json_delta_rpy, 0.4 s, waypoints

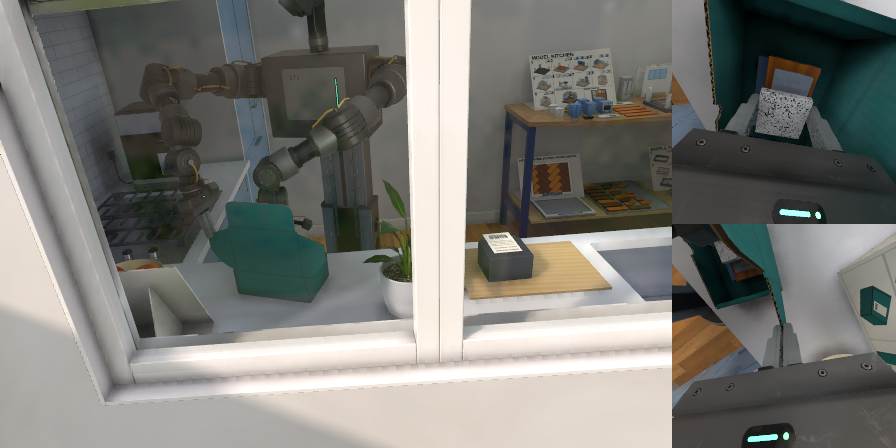R 611 -161 197, 0 18 -98, 100 -4 -1, 2. L 543 16 67, -1 1 -100, 100 -1 -1, 63. Base. Camera 1636 615 779, -84 -33 -43, -32 94 -9

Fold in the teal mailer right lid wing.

{"right": {"position": {"x": -0.5, "y": 0.6, "z": 0.8}, "rotation": {"roll": 0.1, "pitch": -0.1, "yaw": 0.0}, "grip": 0.00}, "left": {"position": {"x": -0.2, "y": 1.6, "z": -17.2}, "rotation": {"roll": 0.0, "pitch": -0.1, "yaw": 0.0}, "grip": 0.48}, "base": {"forward": 0.2, "left": 0.0, "turn_left": 0.0}}
